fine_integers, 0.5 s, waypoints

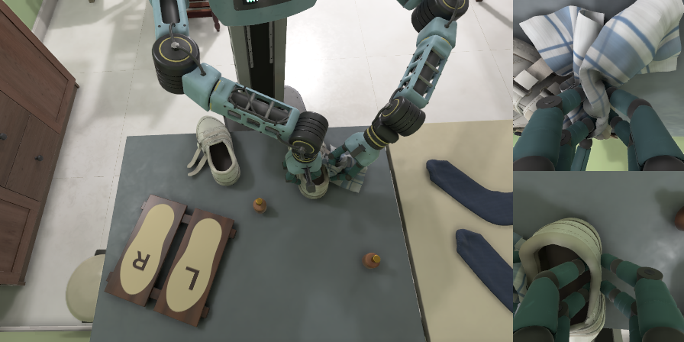R 541 -27 52, 0 0 -100, -9 -100 0, 2, tips 18 -10 130, 19 8 130, -19 8 130, -19 -6 131. L 554 67 52, 9 -56 -82, 92 37 -15, 0, tips 20 3 132, 19 -11 133, -19 0 128, -19 12 134. Base. Camera 818 -168 795, -39 4 -92, 23 97 -6
54124,-2716,5204,-31380,1414,50,184,1825,-992,13003,1857,812,13035,-1857,779,13027,-1857,-619,13063,55372,6749,5167,14438,22425,-6249,0,1957,255,13166,1857,-1090,13334,-1857,7,12827,-1857,1221,13396,0,0,0

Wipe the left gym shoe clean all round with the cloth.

54197,-2736,4843,-31359,1380,16,0,1926,1322,11695,1857,-2760,10413,-1857,-2736,10394,-1857,2986,10161,57818,5996,5063,14522,22441,-6354,0,1855,-2352,11363,1857,3126,10230,-1857,3027,10514,-1857,-3168,10199,2,-8,-2
